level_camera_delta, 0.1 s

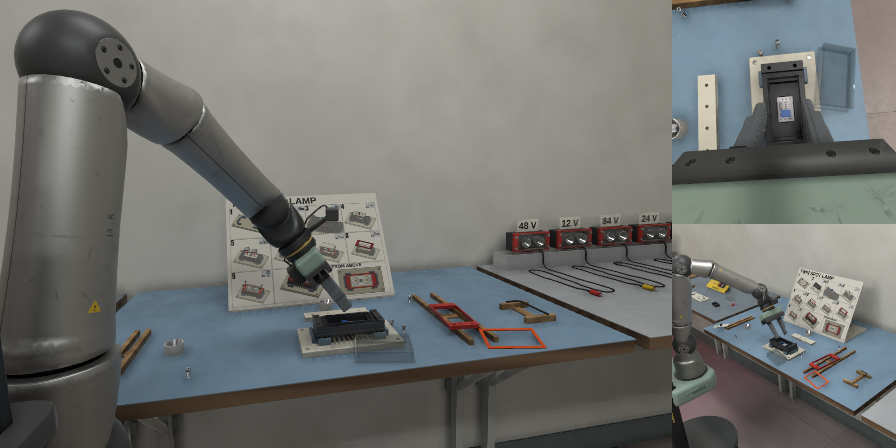R 4 235 707, 57 81 10, 18 0 -98, 40. Base. Camera 318, 0 13 99, 100 3 0

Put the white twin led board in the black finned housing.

R498490499500500500500
